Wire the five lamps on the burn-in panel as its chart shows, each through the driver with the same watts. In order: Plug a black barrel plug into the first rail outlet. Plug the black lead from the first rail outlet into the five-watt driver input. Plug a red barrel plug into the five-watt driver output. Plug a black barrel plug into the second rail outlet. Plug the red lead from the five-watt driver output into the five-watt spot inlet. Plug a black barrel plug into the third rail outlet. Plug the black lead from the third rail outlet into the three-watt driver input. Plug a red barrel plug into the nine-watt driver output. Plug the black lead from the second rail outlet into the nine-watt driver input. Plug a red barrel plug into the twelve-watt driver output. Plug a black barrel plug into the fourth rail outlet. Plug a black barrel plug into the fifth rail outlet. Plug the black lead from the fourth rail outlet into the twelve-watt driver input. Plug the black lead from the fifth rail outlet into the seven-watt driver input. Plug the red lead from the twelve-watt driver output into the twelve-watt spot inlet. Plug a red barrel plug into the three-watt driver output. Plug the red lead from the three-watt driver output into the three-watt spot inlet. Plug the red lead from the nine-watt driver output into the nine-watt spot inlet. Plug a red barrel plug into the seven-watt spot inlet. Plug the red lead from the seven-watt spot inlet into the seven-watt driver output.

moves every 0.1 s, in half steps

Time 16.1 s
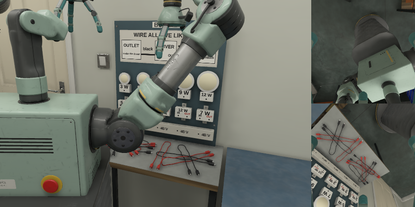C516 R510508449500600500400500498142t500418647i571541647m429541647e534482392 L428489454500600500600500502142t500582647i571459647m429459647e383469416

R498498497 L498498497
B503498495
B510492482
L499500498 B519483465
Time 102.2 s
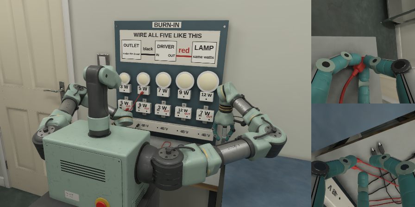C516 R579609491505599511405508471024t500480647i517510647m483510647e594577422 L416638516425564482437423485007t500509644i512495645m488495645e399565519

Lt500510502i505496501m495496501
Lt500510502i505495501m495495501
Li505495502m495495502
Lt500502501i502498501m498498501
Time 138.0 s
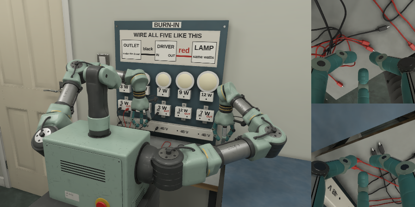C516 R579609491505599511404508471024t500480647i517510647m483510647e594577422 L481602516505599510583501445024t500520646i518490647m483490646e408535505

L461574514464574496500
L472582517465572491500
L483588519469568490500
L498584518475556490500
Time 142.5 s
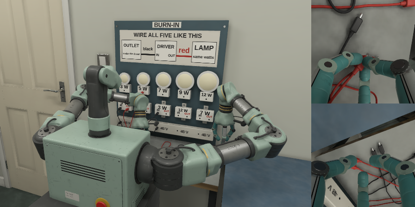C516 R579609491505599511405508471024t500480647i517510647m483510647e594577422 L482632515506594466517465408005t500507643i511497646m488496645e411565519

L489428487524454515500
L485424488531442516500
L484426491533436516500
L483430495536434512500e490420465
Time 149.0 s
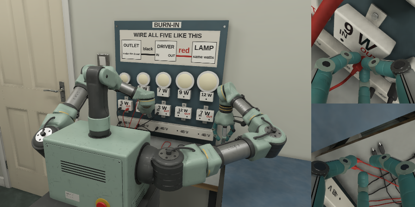C516 R580609491505599511404508471024t500480647i517510647m483510647e594577422 L487599561498555584559433546007t500505641i514495646m486495646e422540507

L495468444496506501500t500503500i502498500m498498500
L494458432491512503500t500504501i503498500
L492452414477528506500t500507503i502497500m499498501
L489450400465542509500t500508504i502497501m499498501
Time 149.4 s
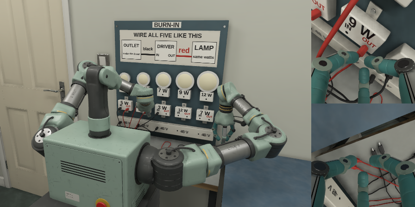C516 R580609491505599511404508471024t500480647i517510647m483510647e594577422 L486593551501558581562436545016t500512643i516492646m484492646e419535504

L488458392457558509500t500507504m499498501
L486472392455566510500
L485494401454572508500t500503501
L485518412457574505500
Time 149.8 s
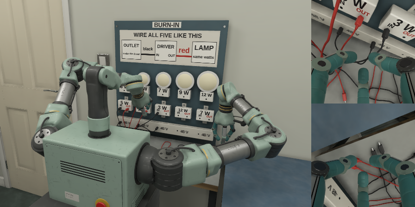C516 R579609491505599511405508471024t500480647i517510647m483510647e594577422 L485589534521576562579450535023t500519646i517490647m483491646e403533504

L484542427458576501500
L485562442460576495500
L485576459463578492500
L487586471466576489500
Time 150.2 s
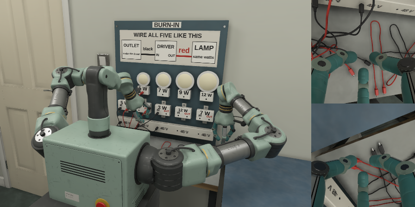C516 R579609491505599511404508471024t500480647i517510647m483510647e594577422 L484596524538586535588455514023t500520646i517490647m483491646e390545510

L491588480469574484500e443616536
L495588485472570481500e456616531
L500586489475564479500e472614527
L504586492479558478500
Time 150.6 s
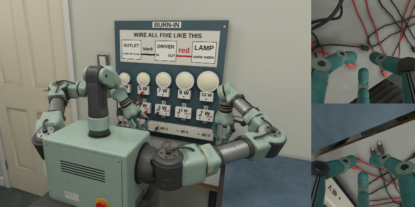C516 R579609491505599511405508471024t500480647i517510647m483510647e594577422 L483612519553585498583447484023t500520646i517490647m483491646e381563515

L509586497481554477500
L515588501484548478500
L519580506486540480500
L522570507490530484500
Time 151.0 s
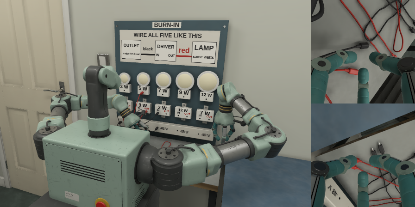C516 R579609491505599511405508471024t500480647i517510647m483510647e594577422 L486625519559577475570436469023t500520646i517490647m483491646e382579518

L517546505494520489500
hold
hold
hold
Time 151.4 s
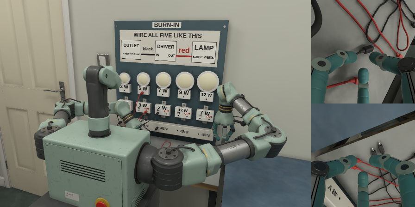C516 R579609491505599511405508471024t500480647i517510647m483510647e594577422 L488631519560573467564432465023t500520646i517490647m483491646e385586519

L497498499
hold
L500498494
L500496483500498500500
L505494473
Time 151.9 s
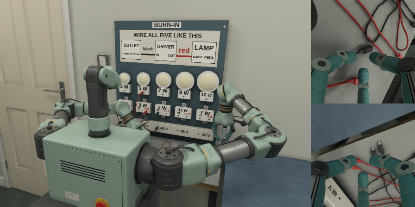C516 R579609491505599511404508471024t500480647i517510647m483510647e594577422 L488631518560573467564432465023t500520646i517490647m483491646e385586519

L510496469500496500500
L518500472500496500500
L526504478500496500500
L529510487500496500500
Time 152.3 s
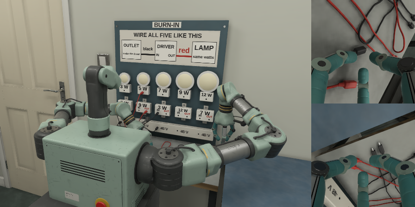C516 R579609491505599511405508471024t500480647i517510647m483510647e594577422 L490631514560573469565432466023t500520646i517490647m483491646e386586519

L529516492
L525520497499496498500
L518524498
L515524499
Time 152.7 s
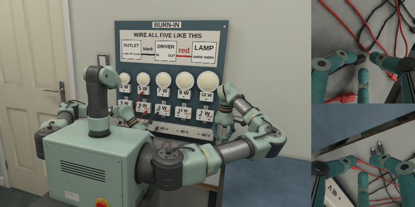C516 R579609491505599511405508471024t500480647i517510647m483510647e594577422 L495635514561573469565432468023t500520646i517490647m483491646e389587520

L510522498
L508516497
hold
hold
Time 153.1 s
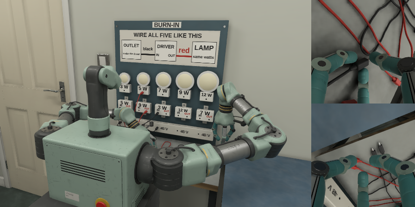C516 R579609491505599511405508471024t500480647i517510647m483510647e594577422 L497638514561573470565431468023t500520646i517491647m483491646e391590520

hold
L499500498t500495500i495502500m504502500
L499502498
Lt500495500i495502500m504502500
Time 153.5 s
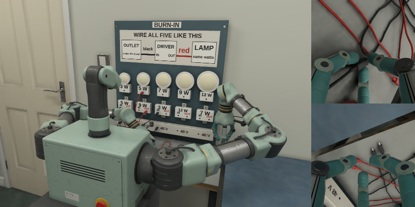C516 R579609491505599511404508471024t500480647i517510647m483510647e594577422 L497638514561573470565431468016t500516647i514493647m485493647e391590520

L497502499t500499500i498500500m501500500
Lt500496497i493503496m507503496
L499502496t500489494i484508490m515507491
Lt500484491i477512484m523512485
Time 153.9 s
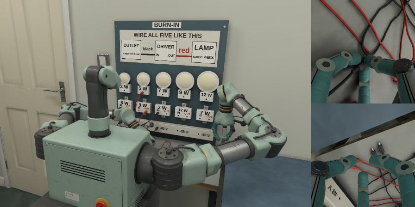C516 R579609491505599511404508471024t500480647i517510647m483510647e594577422 L497639514561573470565431468007t500509643i511496645m487496645e391590520

L499498498t500486492i477511484m523511484
Lt500489494i478509486m524510485
Li478508486
Lm524509485
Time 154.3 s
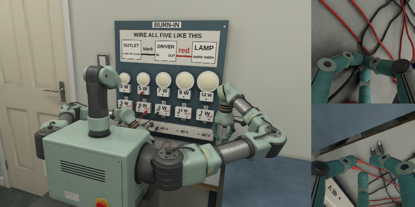C516 R579609491505599511404508471024t500480647i517510647m483510647e594577422 L497639513561573470565431468005t500508643i511497644m488496645e391590520

Li478507486
Lt500490494
hold
L492492495
L484484491500498500500
L476474487500496500500
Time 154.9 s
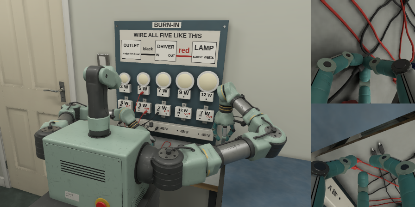C516 R579609491505599511404508471024t500480647i517510647m483510647e594577422 L496638513561573470566432468005t500508643i511497644m488496645e390590520

L471466485500494500500i477506486m524509484
L470454481499486503500
L468438477497476503500m525508484e462452490
L465424481494464506500t500491495e459438487
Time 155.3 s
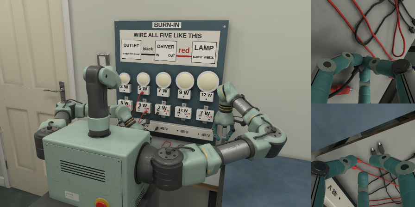C516 R579609491505599511405508471024t500480647i517510647m483510647e594577422 L492632511563573473568432473005t500507642i510497644m488496645e385585519

L463418481494456506500e453430483
L456418490491448505500
L451422499491442503500
L443426508488436502500i477506485m525508483
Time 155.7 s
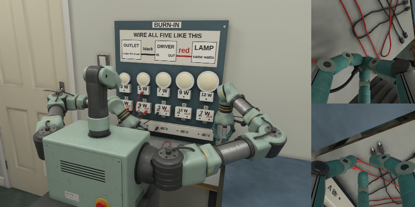C516 R579609491505599511404508471024t500480647i517510647m483510647e594577422 L487621509565574485574433491005t500507642i511497644m488496645e377575516

L435432515487432500500
L429438522488428496500m526508483
L425444527486424492500i476506485
L421448533487420488500
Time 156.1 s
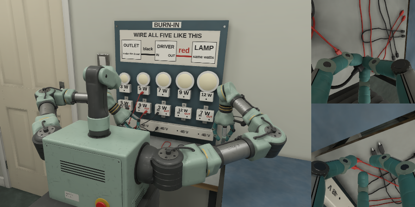C516 R579609491505599511404508471024t500480647i517510647m483510647e594577422 L477611513567574505571434522005t500507642i510496644m488496645e365569510

L418450538486418484500t500492496
L419454547486418480500i476505485
L422456556486418473500e441502460
L434464571486420469500
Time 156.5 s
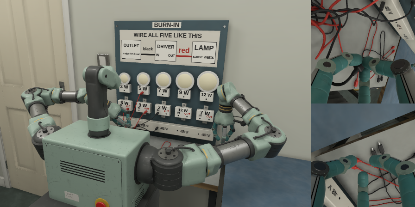C516 R579609491505599511405508471024t500480647i517510647m483510647e594577422 L463602521565568532544431558005t500507643i510496644m488496645e354568503

L449470587488422466500
L470482600490430465500t500493496
L492492612491436465500
L512500615493450470500m526507483
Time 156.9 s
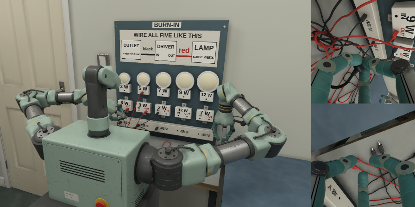C516 R579609491505599511405508471024t500480647i517510647m483510647e594577422 L457599537560560553504431572005t500507643i510496644m488496645e351571502

L527500614496464478500e550516537
L540500603500478487500e557508539
L550498584e566502540
L557498562t500494496e565500538
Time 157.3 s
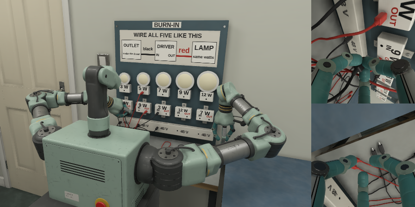C516 R579609491505599511405508471024t500480647i517510647m483510647e594577422 L462599554556555562486433573005t500507643i510496644m488496645e359573508

L560496542t500489493i478511485m524511485e566500536
L549496523e552496526
hold
hold
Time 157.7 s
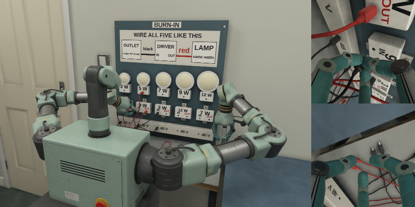C516 R579609491505599511405508471024t500480647i517510647m483510647e594577422 L470599560556555562486433572004t500507642i510497644m487496645e368572512

Lm524510484
hold
hold
hold
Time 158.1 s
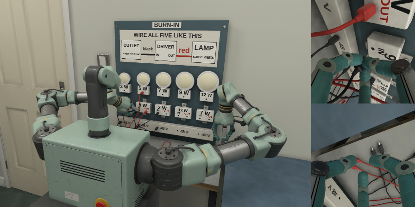C516 R579609491505599511405508471024t500480647i517510647m483510647e594577422 L470599560556555563485432572004t500507642i510497644m487497645e368572512

hold
L501498497499498498500
hold
hold
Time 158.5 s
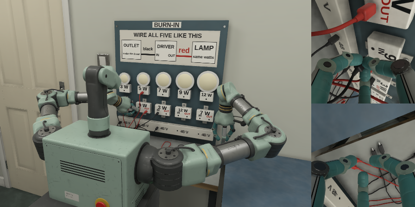C516 R579609491505599511404508471024t500480647i517510647m483510647e594577422 L471599560556554563484433572004t500507642i510497644m487497645e368572512

hold
L503498508506496498500
L504498516508494497500
L506498521508494497500
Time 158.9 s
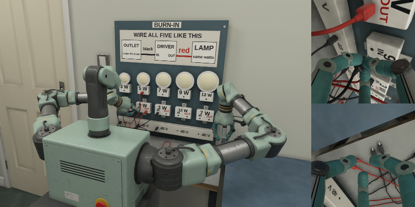C516 R579609491505599511405508471024t500480647i517510647m483510647e594577422 L471599560555553564483432571004t500507642i510497644m487497645e369573513

L506498521506496498500
L505498519
L505496515
hold
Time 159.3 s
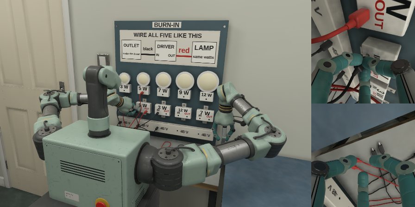C516 R579609491505599511405508471024t500480647i517510647m483510647e594577422 L472599564555551567481430569004t500506642i510497644m487496645e370574513

L502496506
L501498504
hold
hold
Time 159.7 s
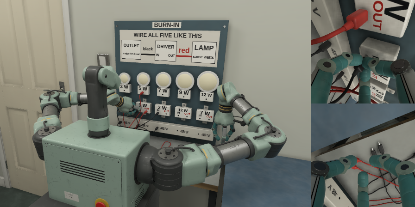C516 R579609491505599511405508471024t500480647i517510647m483510647e594577422 L472599565555551567481430569004t500506642i510496644m487496645e371574513

hold
L502498506t500488493i476512483m526511482
L503498509t500487492i475512482m527512481
L505498513
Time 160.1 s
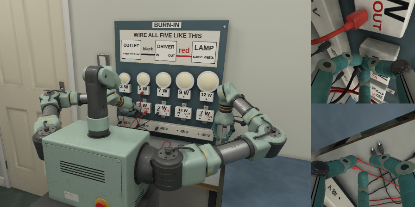C516 R579609491505599511405508471024t500480647i517510647m483510647e594577422 L472599565555551567481430569004t500506642i510496644m487496645e371574514

L506500517
L506500517i475513482
L507500519
hold
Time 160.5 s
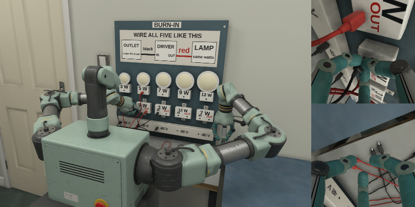C516 R579609491505599511405508471024t500480647i517510647m483510647e594577422 L473599566555551566481430569003t500505641i510496644m488496645e372574514

hold
hold
hold
hold
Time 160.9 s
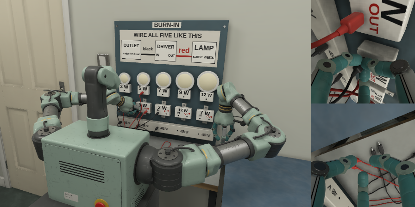C516 R579609491505599511405508471024t500480647i517510647m483510647e594577422 L473599567555551566481430569003t500505641i510496644m488495645e372574514

R476506511e495498515 L501498504
R453516522503500497500e489500529 L499498498500500500500t500493495i479510486m522510485
R422530537508496480500e481500547 L499496496t500504501i492503496m509503495
R404540546513494461500e472492563 L495496493t500513505i504495502m498496501
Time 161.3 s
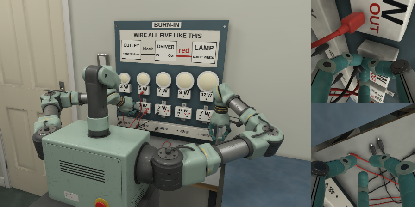C516 R574611494507599512405511471024t500480647i517510647m483510647e593577425 L473599566555551566481430569005t500506642i511496644m487496645e372574514

R403546548518490444500e462476576 L490490484t500514505i507494502m495494501
R413546547520488437500e455462580 L481482471t500512504i507493502m495494501
R432546542520488437500e448454581 L471472455t500510503m496495501
R450546539517488443500e443454578 L459466440499500503500i501499501m498498501
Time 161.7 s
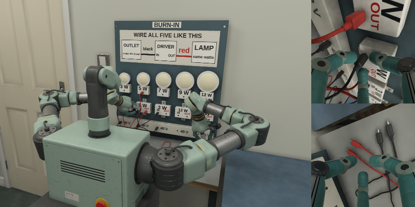C516 R561619502537590522415542469024t500480647i517510647m483510647e586573437 L471597563555551566481430569025t500521647i518490647m482490646e369573513

R472550540515490448500e442462574 L447456424496498506500t500500501m500500501
R489552540513492453500e442474570 L436450411491496512500t500498500i499501500m501501500
R505552538509494461500e448486562 L421444405488494515500
R515548535507496468500e458492549 L408442410487492517500t500499499
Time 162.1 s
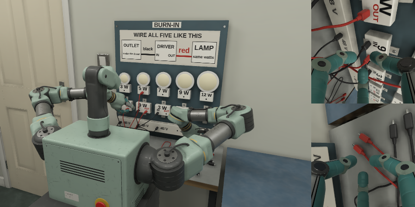C516 R558626508556577529429564469024t500480647i517510647m483510647e578567448 L463591553552554566483431570025t500521647i517490647m482489647e361566507

R515534524e473498531 L393444422483492519500
R509518512503498490500 L383446436482492521500
R503504503 L374452457480492522500
L365456475481490524500
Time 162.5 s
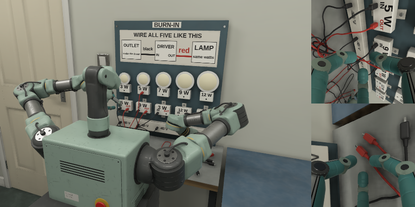C516 R560631512564570532438572470024t500480647i517510647m483510647e574566452 L443582540542565563487436576024t500520646i517490647m483490647e350560498

L363462497481490524500
L360468513481490524500e449496448
L360472525482490521500e455500453
L363474533483492519500
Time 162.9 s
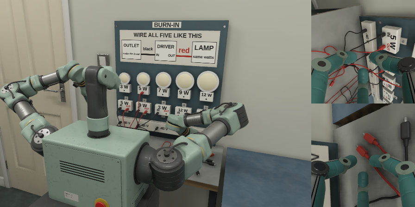C516 R560631512564570532438572469024t500480647i517510647m483510647e574566452 L421578541530576558490442581024t500520646i517490647m483490647e341560489

L371478532487492517500
L383480530488494515500
L401482525491494512500
L422486520495496508500
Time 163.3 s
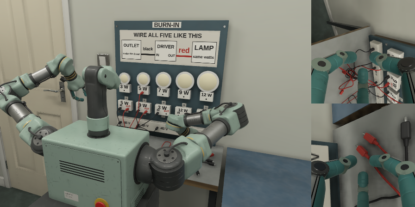C516 R560631512564570532438572469024t500480647i517510647m483510647e574566452 L403575546523582553491447584024t500520646i517490647m483490647e336561483

L449490512
L474494505
hold
hold
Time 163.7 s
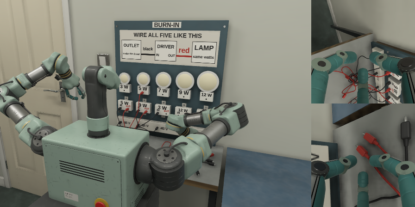C516 R560631512564570532438572469024t500480647i517510647m483510647e574566452 L395574549520583552492449585024t500520646i517490647m483490647e335562482

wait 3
R503498497 L503496497
R505498496 L505494496
hold
hold
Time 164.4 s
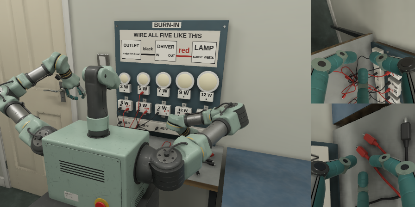C516 R560631512564570532438572469024t500480647i517510647m483510647e575566452 L395574549520583552492448585024t500520646i517490647m483490647e335562482

hold
hold
R513514506e498508505
R526528512499502498500e499508504
R537536519e496512508
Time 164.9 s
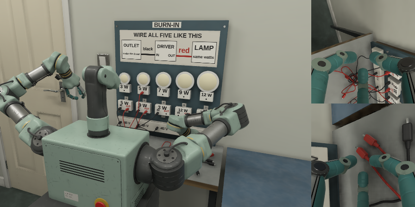C516 R562633513564569532438572469024t500480647i517510647m483510647e575567452 L395574548520583552492448585024t500520646i517490647m483490647e335561482

R539532520e498506505 L501498497
R535522515e502504499
R529512511
R519504506
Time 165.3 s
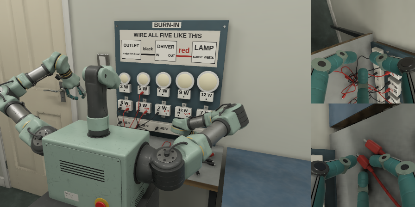C516 R567637516565569531438572470024t500480647i517510647m483510647e575567452 L395574549520583552492448585024t500520646i517490647m483490647e335562482

R514502503t500504500i496498500m504498500
Rt500505500
R504504501t500505500i496498500m505498500
Rt500501500i499500500m501500500
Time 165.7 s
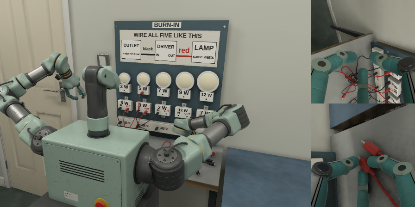C516 R569638517565569531438572470016t500484647i514508647m486508647e575568452 L395574548520583552492448585024t500520646i517490647m483490647e335562482

R501504497t500506497i492496496m508496496
Rt500513494i483491491m516491491
Rt500518490i476487484m524487484
Rt500514492i476488484m524489484
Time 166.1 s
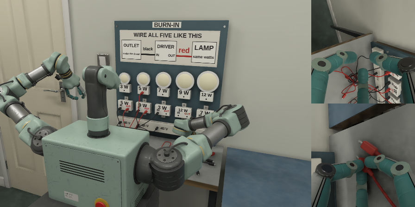C516 R569639517565569531438572470005t500493643i512504645m489503645e575568452 L395574548520583552492448585024t500520646i517490647m483490647e335562482

hold
Ri477491486m522491486
Rt500511494i478491486
Rt500510494i479491487m521491487
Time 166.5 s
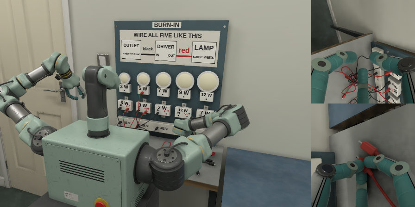C516 R569638517565569531438572470004t500493643i512503645m489503645e575568452 L395574548520583552492448585024t500520646i517490647m483490647e335562482

Ri479492487
Rt500509495i480492488m520492488
R501496497t500512493i477491485m523491485
R499488492i476490484m524490484
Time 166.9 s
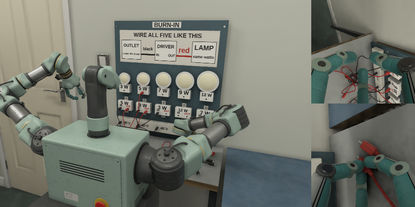C516 R569638517565569531438572470004t500493643i512503645m489503645e575568452 L395574548520583552492448585024t500520646i517490647m483490647e335562482

R496476484
R492466479t500512493
R489456474502496499500
R484444468500490500500
